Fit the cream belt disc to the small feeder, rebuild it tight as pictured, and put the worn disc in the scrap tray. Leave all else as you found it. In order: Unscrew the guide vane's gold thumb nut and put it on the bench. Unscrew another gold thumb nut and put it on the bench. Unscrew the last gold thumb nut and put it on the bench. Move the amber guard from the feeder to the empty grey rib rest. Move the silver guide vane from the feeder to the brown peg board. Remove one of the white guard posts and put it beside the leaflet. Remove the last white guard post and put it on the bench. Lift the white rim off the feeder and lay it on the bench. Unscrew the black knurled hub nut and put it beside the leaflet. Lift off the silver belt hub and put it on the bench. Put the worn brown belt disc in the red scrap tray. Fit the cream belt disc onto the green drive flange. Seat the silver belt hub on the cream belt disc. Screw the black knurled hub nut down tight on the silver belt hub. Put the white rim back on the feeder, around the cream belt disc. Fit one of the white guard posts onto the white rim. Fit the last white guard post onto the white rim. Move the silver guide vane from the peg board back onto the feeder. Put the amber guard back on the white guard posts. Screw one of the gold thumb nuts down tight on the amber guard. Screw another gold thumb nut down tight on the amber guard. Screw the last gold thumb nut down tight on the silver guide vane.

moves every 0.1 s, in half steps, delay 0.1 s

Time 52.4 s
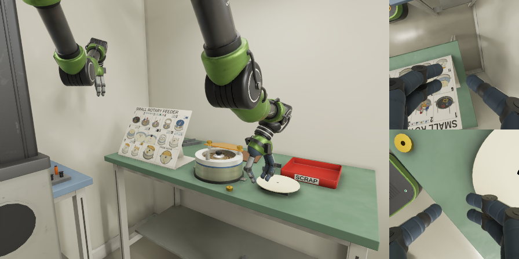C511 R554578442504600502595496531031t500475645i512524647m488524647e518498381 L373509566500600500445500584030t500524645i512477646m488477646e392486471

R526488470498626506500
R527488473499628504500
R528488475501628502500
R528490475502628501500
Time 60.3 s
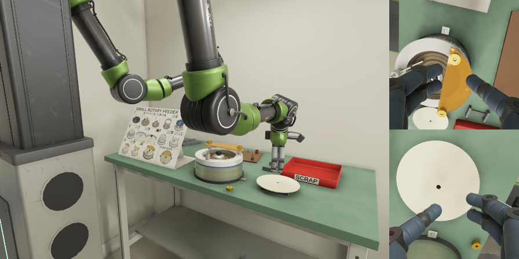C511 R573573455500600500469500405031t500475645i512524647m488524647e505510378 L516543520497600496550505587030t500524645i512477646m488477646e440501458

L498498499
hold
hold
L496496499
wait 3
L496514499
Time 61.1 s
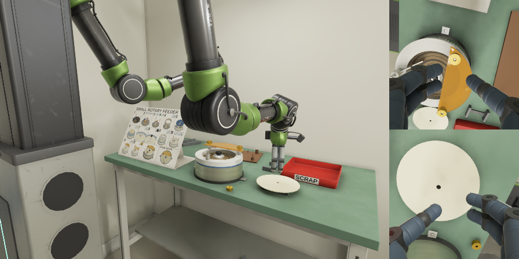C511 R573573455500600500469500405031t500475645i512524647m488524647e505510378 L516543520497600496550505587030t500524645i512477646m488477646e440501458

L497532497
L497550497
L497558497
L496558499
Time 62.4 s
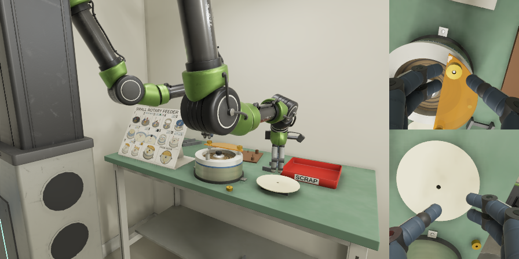C511 R573573455500600500469500405031t500475645i512524647m488524647e505510378 L516558520497600496550505587030t500524645i512477646m488477646e438502457

L500536500501502498500
L498526499
hold
hold
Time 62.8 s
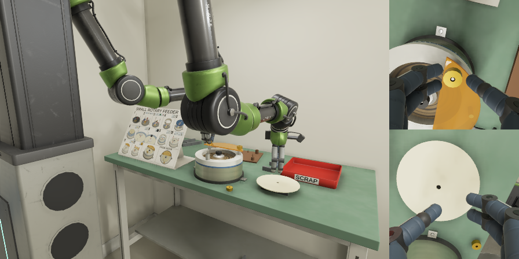C511 R573573455500600500469500405031t500475645i512524647m488524647e505510378 L516563520498600496551505586030t500524645i512477646m488477646e438502457

hold
hold
L498498499500498500500t500495500i500505500m500505500
L498498499500496500500
L498498499500494500500t500495500
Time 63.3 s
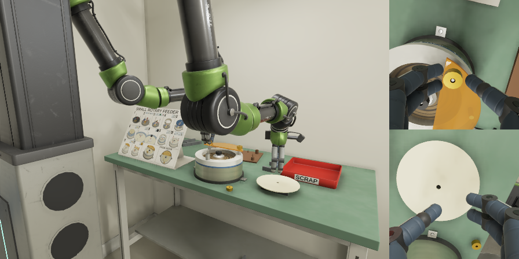C511 R573573455500600500469500405031t500475645i512524647m488524647e505510378 L516564520498600496550505586026t500522645i512479646m488479646e438502457

L498498499500494500500t500495500i500505500m500505500
L496498499500494500500t500495500i500505500m500505500
L496498499500492500500t500499500m500499500
L496498499500474500500t500497499i500502499m500503499
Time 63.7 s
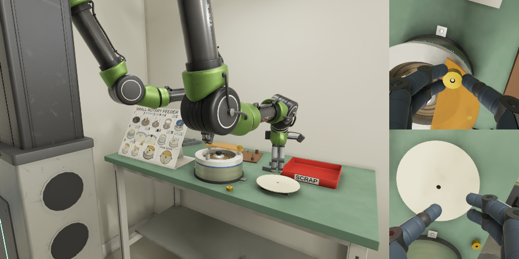C511 R573573455500600500469500405031t500475645i512524647m488524647e505510378 L516563520498600496547505588018t500518646i512484647m488482647e438502457

L496500499500450500500t500491497i500505498m500507498
L496500499500416500500t500486494i500508496m500511496
L496500499500386500500t500489496i500506498m500509497
L494498498499368502500t500489496i500507498m500509497
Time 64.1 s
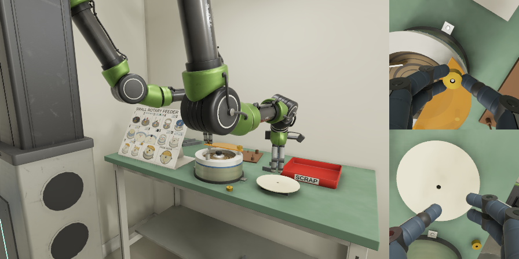C511 R573573455500600500469500405031t500475645i512524647m488524647e505510378 L516564520500600495517505598014t500516645i512486646m488484646e440501457

L495496496499360502500t500488495i500508498m500510497
L495498496499358502500t500486494i500509497m500511496
L495498496501358502500t500485494i500510496
L495498496501360502500m500511496
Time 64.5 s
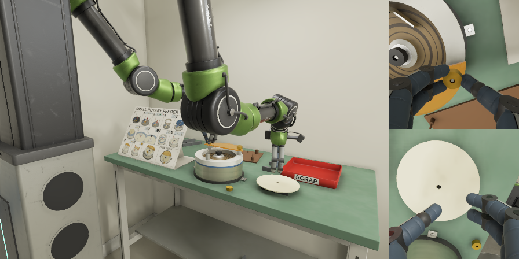C511 R573573455500600500469500405031t500475645i512524647m488524647e505510378 L516564520504600495441506581014t500516645i512486646m488484646e450494461

L497496497499360502500t500486494
L497496497499358502500
L497496497498358501500
L497496497498358501500
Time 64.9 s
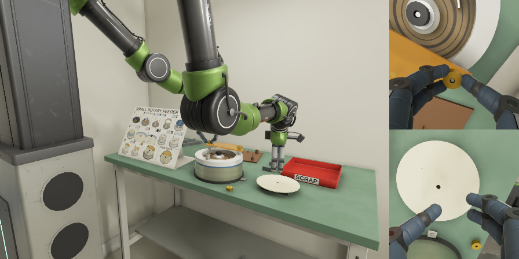C511 R573573454500600500469500405031t500475645i512524647m488524647e505510378 L515564520506600500401506513013t500516645i512486646m488485646e460483470

L497496497498358499500
L497496497498358499500
L499496498498358499500
L499496498498358499500
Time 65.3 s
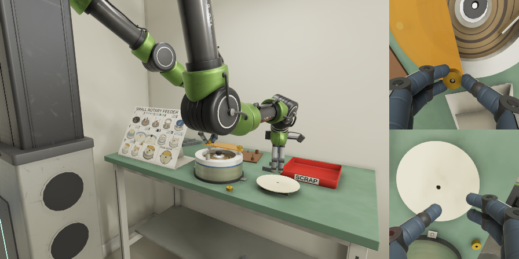C511 R573573454500600500469500405031t500475645i512524647m488524647e505510378 L516564519504600504423506437013t500516645i512486646m488485646e464473478

L499496498499358498500
L499496498499358498500
L498496499499358498500
L500496500499356498500
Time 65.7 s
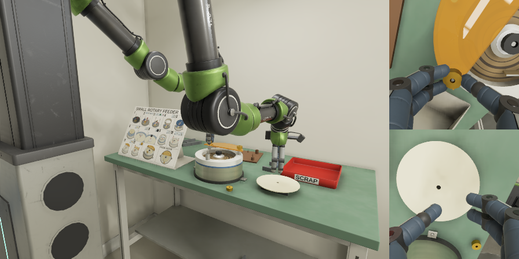C511 R573573454500600500469500405031t500475645i512524647m488524647e505510378 L516564519499600506493506400013t500516645i512486646m488485646e457481478

L500496500499356496500
L498496499499356496500
L498496501501358496500
L498496501501358496500
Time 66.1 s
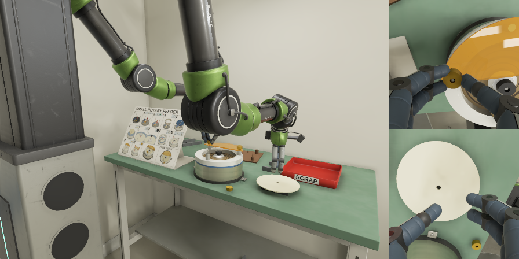C511 R573573455500600500469500405031t500475645i512524647m488524647e505510378 L516564519495600504569506427013t500516645i512486646m488485646e446492472

L498496501501358496500
L498496501501358496500
L498496501501366496500
L498496501501404496500
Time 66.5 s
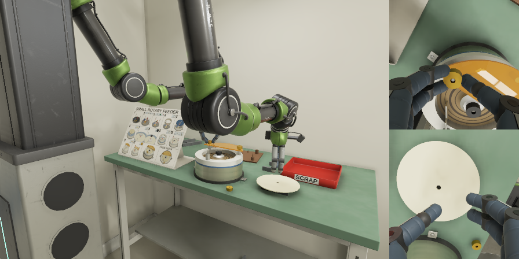C511 R573573455500600500469500405031t500475645i512524647m488524647e505510378 L516563520493600499600507500013t500516645i512486646m488485646e438500463

L498496499503446497500
hold
hold
hold
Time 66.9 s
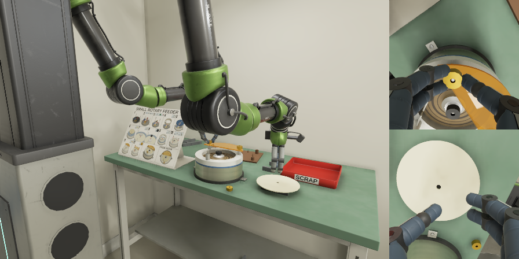C511 R573573455500600500469500405031t500475645i512524647m488524647e505510378 L516563520495600498594505533013t500516645i512486646m488485646e436502459

hold
L496496499500502500500t500492497i500504498m500505498
L496496499500508500500t500501500i500501500m500501500
L497496497500528500500t500501500i500499500m500498500
L499496498501552498500t500502500i500497500m500497500
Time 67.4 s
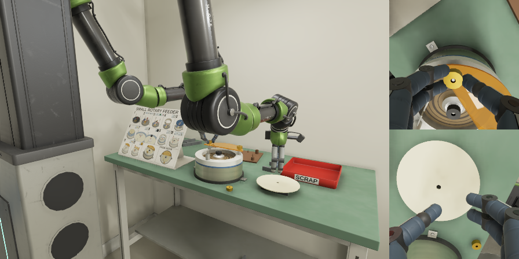C511 R573573455500600500469500405031t500475645i512524647m488524647e505510378 L516563520495600498595506531016t500518645i512486646m488485646e436502459

L499498498501586498500t500503500i500496500m500496500
L499498498500614500500t500505500i500493500m500494500
L497500497500634500500t500505500
L499496498499642498500m500496500
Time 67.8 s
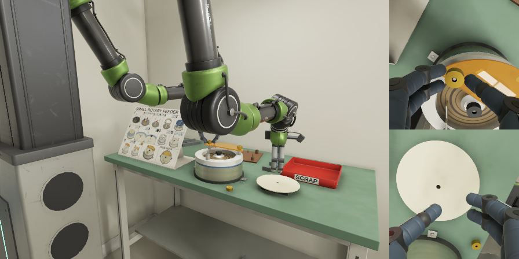C511 R573573454500600500469500405031t500475645i512524647m488524647e505510378 L516563519494600501598506481026t500523645i512480646m488480646e438500463

L499498498499644498500t500501500
L499496498498644499500
L497496497498642499500i500499500
L497496497498642501500
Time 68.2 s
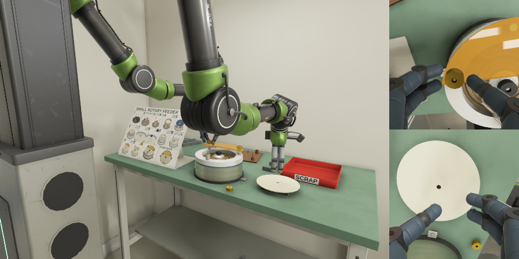C511 R573573455500600500469500405031t500475645i512524647m488524647e505510378 L516564519497600506552506415030t500525645i512478646m488477646e445493471

L495496496498642501500
L495496496498644501500
L495496496498644501500
L495496496499644502500
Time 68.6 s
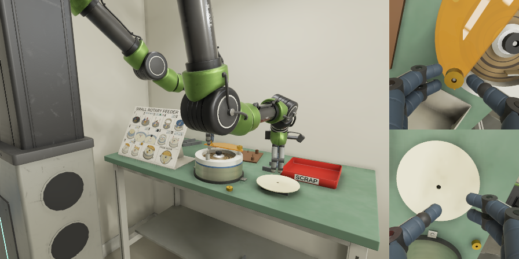C511 R573573455500600500469500405031t500475645i512524647m488524647e505510378 L516564520502600506473506404031t500525645i512477646m488477646e456481478

L495494496499644502500
L494494498500644500500
L494494500502644501500
L492498500502642501500
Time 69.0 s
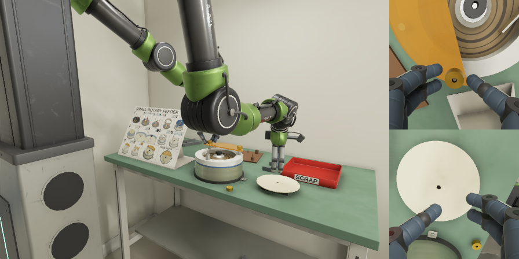C511 R573573455500600500469500405031t500475645i512524647m488524647e505510378 L516563520505600502411506455031t500525645i512477646m488477646e464473479

L494498500502642501500
L496498501502644501500
L498498501502644501500
L498498501504644501500
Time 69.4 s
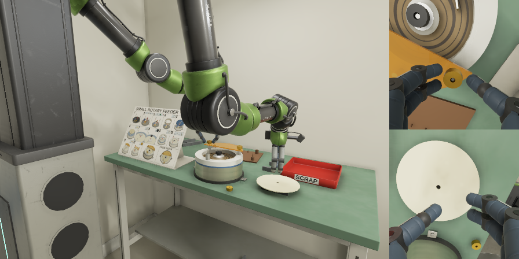C511 R573573454500600500469500405031t500475645i512524647m488524647e505510378 L516563520505600497407506535031t500525645i512477646m488477646e460483470

L499498502504644499500
L498498501502644499500
L500498500502644499500
L500498500502644499500
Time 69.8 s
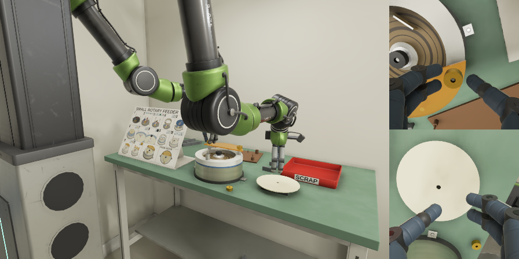C511 R573573454500600500469500405031t500475645i512524647m488524647e505510378 L516563520501600494464506593031t500525645i512477646m488477646e450495461

L500498500501644496500
L500498500501636496500
L501498502501596496500
L501498502503552497500
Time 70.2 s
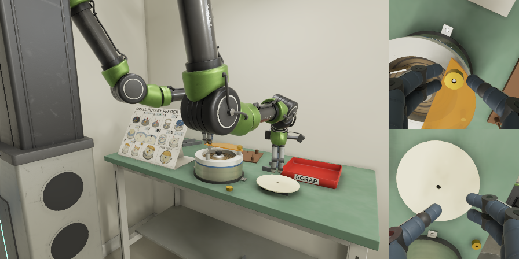C511 R573573455500600500469500405031t500475645i512524647m488524647e505510378 L516563520497600494542507590031t500525645i512477646m488477646e440501457

hold
hold
L499498498
hold
hold
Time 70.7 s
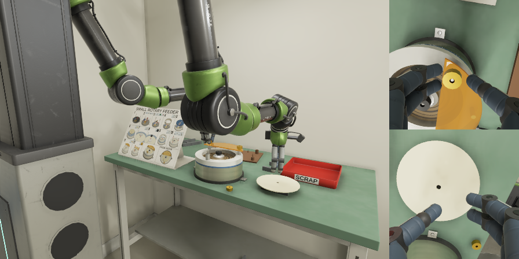C511 R573573455500600500469500405031t500475645i512524647m488524647e505510378 L516563520497600496555505584031t500525645i512477646m488477646e438502457

hold
L497498497
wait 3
L499500498500498500500t500496500i500503500m500504500
Lt500495500i500504500
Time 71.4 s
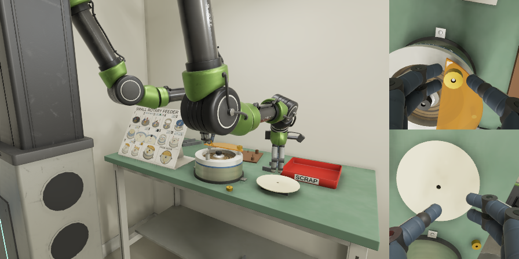C511 R573573455500600500469500405031t500475645i512524647m488524647e505510378 L516563520497600496554505584031t500525645i512477646m488477646e438502457

L498500499500496500500t500495500m500504500
L498498499500496500500t500495500i500504500m500505500
L498498499500494500500t500495500i500504500
L498498499500492500500t500501500i500504500m500505500
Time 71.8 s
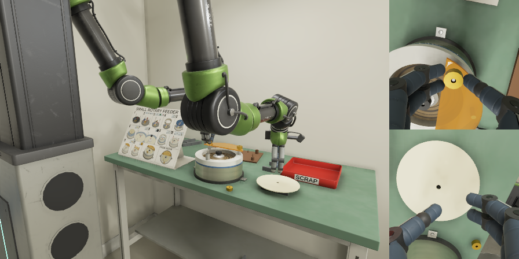C511 R573573455500600500469500405031t500475645i512524647m488524647e505510378 L516563520497600496553505585021t500519645i512481646m488481646e438502457

L498498499500474500500t500501500i500504500m500500501
L496498499500450500500i500504501m500499500
L496498499500414500500i500501501
L496500499500386500500t500496498i500501499m500505498
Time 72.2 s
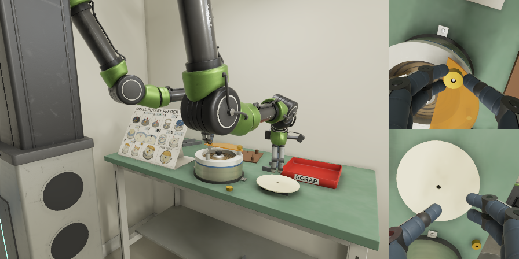C511 R573573455500600500469500405031t500475645i512524647m488524647e505510378 L516563520498600495541505591019t500520646i512485647m488483647e439502457

L496500499500366500500t500492497i500504498m500508498
L496498499502360501500t500488496i500507497m500510497
L496496499502358501500
L494496498501358502500
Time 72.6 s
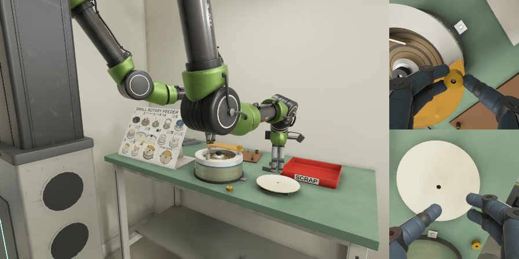C511 R573573455500600500469500405031t500475645i512524647m488524647e505510378 L516564520502600494473506596016t500518645i512486646m488485646e447497459

L495496496499356502500
L495496496499356502500
L495496496499356502500
L495496496499358502500
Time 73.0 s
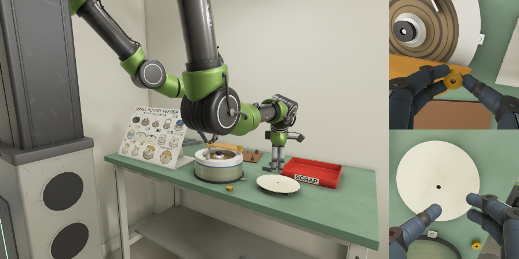C511 R573573455500600500469500405031t500475645i512524647m488524647e505510378 L516564520506600498411506545015t500518645i512486646m488485646e457487467

L495496496498358501500
L497496497498356501500
L497496497498356499500
L497496495498356499500
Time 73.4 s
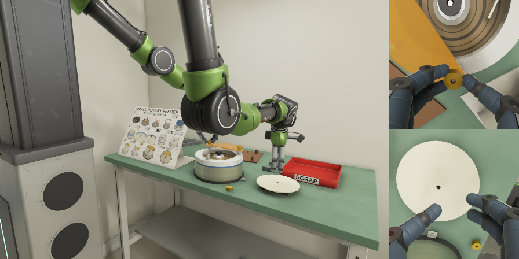C511 R573573454500600500469500405031t500475645i512524647m488524647e505510378 L516564519505600503406506466015t500518645i512486646m488485646e464475476

L497496495498356499500
L497496497497356497500
L497496497497356497500
L499496498497356497500
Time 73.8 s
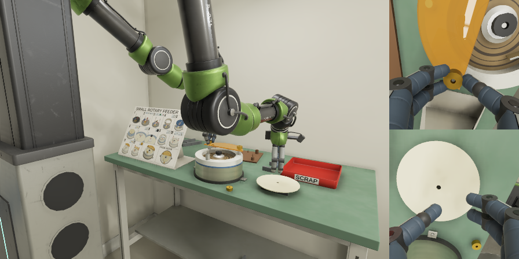C511 R573573455500600500469500405031t500475645i512524647m488524647e505510378 L516564519501600506462506408015t500518645i512486646m488485646e460477479

L499496498499356498500
L499496498499356498500
L499496498499356496500
L499496498499356496500
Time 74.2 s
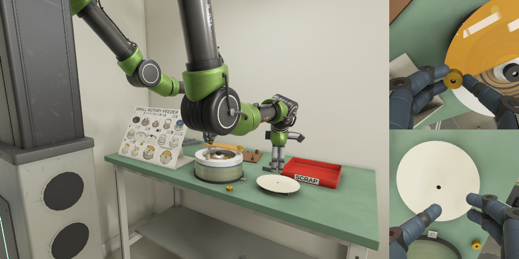C511 R573573455500600500469500405031t500475645i512524647m488524647e505510378 L516563519496600505542507410015t500518645i512486646m488485646e449489474

L498496499501356496500
L498496499501356496500
L498496499501356496500
L498496499501364496500
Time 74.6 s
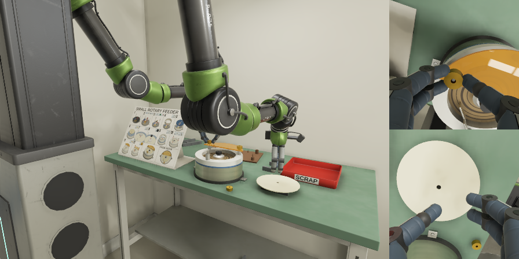C511 R573573455500600500469500405031t500475645i512524647m488524647e505510378 L516563520493600501595507470015t500518645i512486646m488486646e440498465

L499496498501404496500
L499496498503448497500
hold
hold
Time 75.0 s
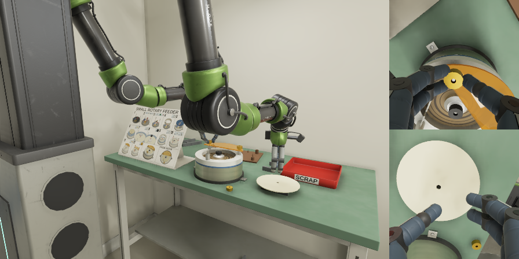C511 R573573455500600500469500405031t500475645i512524647m488524647e505510378 L516563520495600497595506530015t500518645i512486646m488486646e436502460

hold
hold
Lt500495499i500503499m500504499
L499496498500506500500t500501500i500501500m500501500
L499496498500526500500t500501500i500498500m500498500
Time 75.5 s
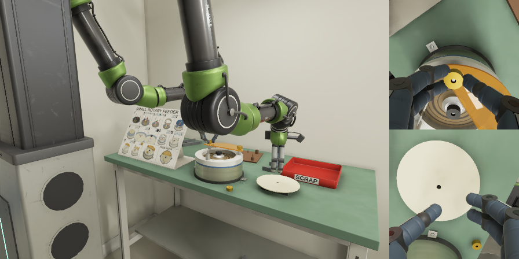C511 R573573455500600500469500405031t500475645i512524647m488524647e505510378 L516563520495600498594505533015t500518645i512486646m488486646e436502459

L499498496500552500500t500502500i500497500m500497500
L499498496500588500500t500503500i500496500m500496500
L499498496501616498500t500505500i500493500m500493500
L499498498499634498500
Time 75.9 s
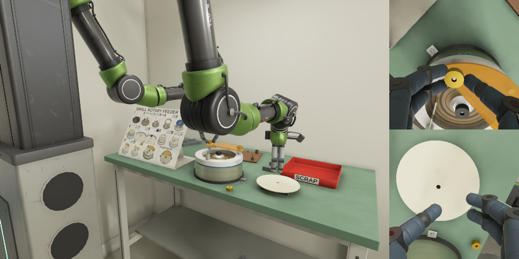C511 R573573454500600500469500405031t500475645i512524647m488524647e505510378 L516563519494600500599506508021t500521646i512483647m488483647e437501461

L498496499499640498500t500502500
L499496498498642499500m500498500
L499496498498644499500
L497496497498644499500
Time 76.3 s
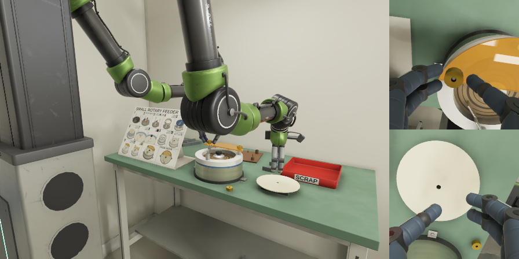C511 R573573455500600500469500405031t500475645i512524647m488524647e505510378 L516563519495600504576506435030t500525646i512477647m488477647e443495469

L497496497498644499500
L495498496498642501500
L495496496498642501500
L495496496499642502500
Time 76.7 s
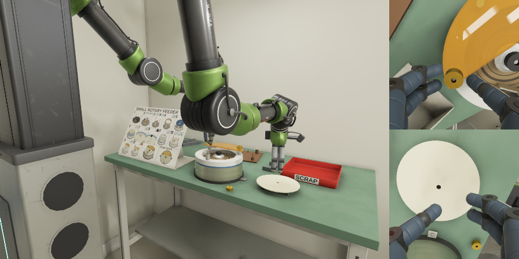C511 R573573455500600500469500405031t500475645i512524647m488524647e505510378 L516563519500600506503506400030t500525646i512477647m488477647e453485477

L494496498499644502500
L495496496499644502500
L492496498499644502500
L492496498501644502500
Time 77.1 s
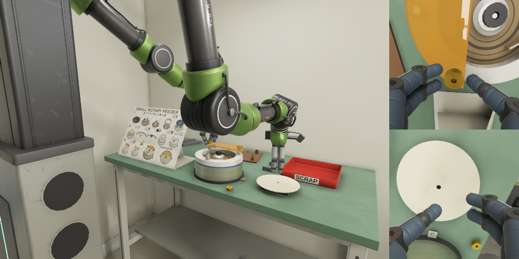C511 R573573455500600500469500405031t500475645i512524647m488524647e505510378 L516563520504600504429506430030t500525646i512477647m488477647e463474479

L494496500502644501500
L496496501502644501500
L496498501502644501500
L496498501502644501500
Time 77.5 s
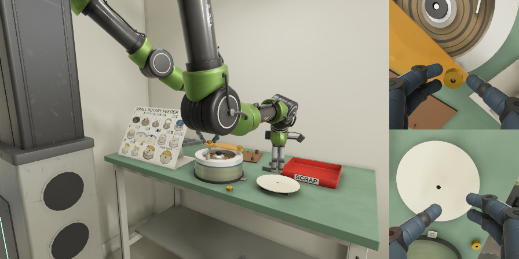C511 R573573454500600500469500405031t500475645i512524647m488524647e505510378 L516563520506600499400506505030t500525646i512477647m488477647e462481472

L498498501502644501500
L499498502502644499500
L499498502502644499500
L498500499502644499500
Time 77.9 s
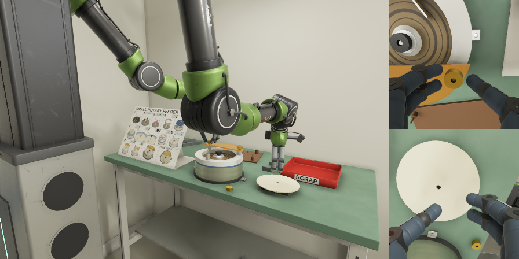C511 R573573455500600500469500405031t500475645i512524647m488524647e505510378 L516563520503600494437506577030t500525646i512477647m488477647e453492463

L498498499502642499500
L500498500503642497500
L502498501501636496500
L502498501503598497500
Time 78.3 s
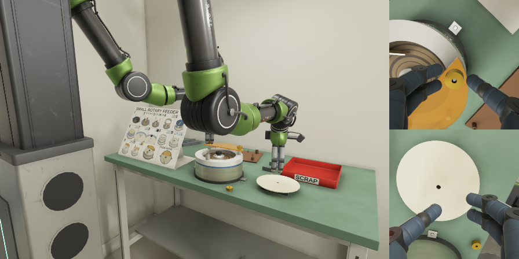C511 R573573455500600500469500405031t500475645i512524647m488524647e505510378 L516563520498600494514507599030t500525646i512477647m488477647e442500458

hold
L498498499501518496500
hold
L498498499
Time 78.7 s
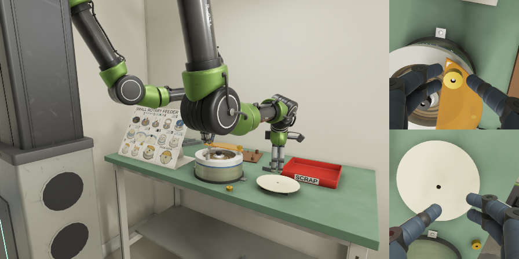C511 R573573455500600500469500405031t500475645i512524647m488524647e505510378 L516563520497600496554505584030t500525646i512477647m488477647e438502457

hold
Lt500495500i500505500m500505500
L498500499500498500500
L498500499500496500500t500495500i500505500m500505500
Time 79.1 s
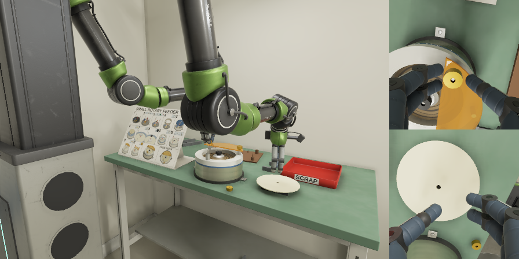C511 R573573455500600500469500405031t500475645i512524647m488524647e505510378 L516563520497600496555505584026t500522646i512479647m488479647e438502457

L498500499500494500500t500495500i500505500m500505500
Lt500495500i500505500m500505500
L498498499500496500500t500495500i500505500m500505500
L496498499500484500500t500498499i500502499m500502499
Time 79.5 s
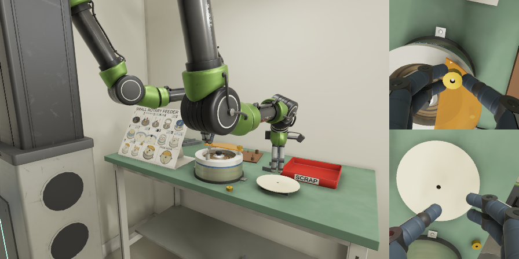C511 R573573455500600500469500405031t500475645i512524647m488524647e505510378 L516563520497600496552505585017t500518646i512484647m488484647e438502457

L496498499500462500500t500494497i500504498m500505498
L496498499500432500500t500490496i500507497m500508497
L496498499500398500500t500488495i500507497m500508497
L494498498500374500500i500508498m500508497
